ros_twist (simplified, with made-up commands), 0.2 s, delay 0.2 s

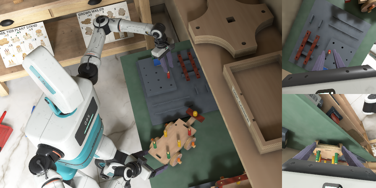R 420 22 61, 31 65 -70, -91 42 0, 110. L 353 532 126, 16 -8 -98, -43 -90 0, 35. Base. Camera 735 -601 1587, -27 52 -81, 95 30 -12

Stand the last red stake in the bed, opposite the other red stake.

right_twist: {linear: {x: 0.000, y: 0.000, z: 0.000}, angular: {x: 0.00, y: 0.00, z: 0.00}}
right_gripper: {position: 0.100}
left_twist: {linear: {x: 0.000, y: 0.003, z: -0.015}, angular: {x: 0.00, y: 0.00, z: 0.00}}
left_gripper: {position: 0.035}
cmd_vel: {linear: {x: 0.000, y: 0.000}, angular: {z: 0.00}}
